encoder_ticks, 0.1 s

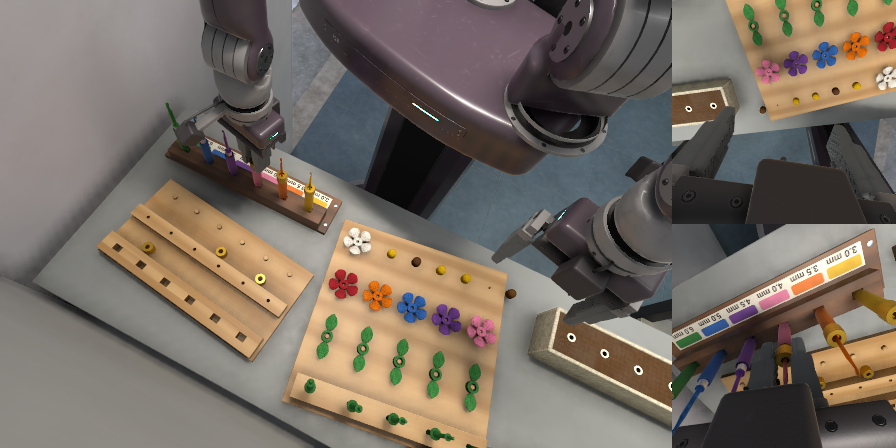R joints -18 15 53 109 -2 3 -164, 297 -111 119, 0 0 -100, -7 100 0, 17. L joints 40 5 15 148 -2 13 -38, 208 313 246, 0 1 -100, 0 -100 -1, 94. Torso joints 807. Base. Camera 499 199 663, -36 -23 -91, -70 71 10
1842,2215,2656,3285,2026,2086,182,17,2498,2100,2218,3729,2030,2191,1615,94,807,0,0,2048

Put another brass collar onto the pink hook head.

1840,2220,2654,3284,2041,2085,237,0,2498,2100,2217,3729,2030,2193,1616,94,807,0,0,2048
